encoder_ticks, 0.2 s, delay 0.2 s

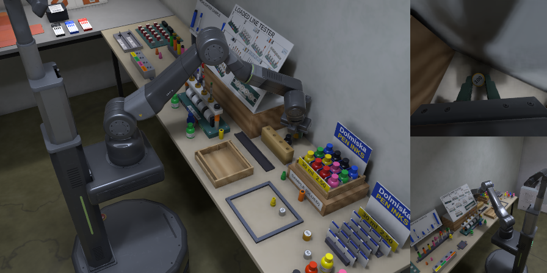R joints 20 58 57 23 52 -62, 714 -226 29, 35 21 -91, 50 -86 0, 25. Torso joints 404. Base. Camera -170 -1174 1088, 33 68 -65, 89 -45 -1
2274,2707,2696,2314,2637,1337,25,404,0,0,2048

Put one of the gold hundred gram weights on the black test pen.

2279,2610,2703,2292,2723,1375,19,404,0,0,2048
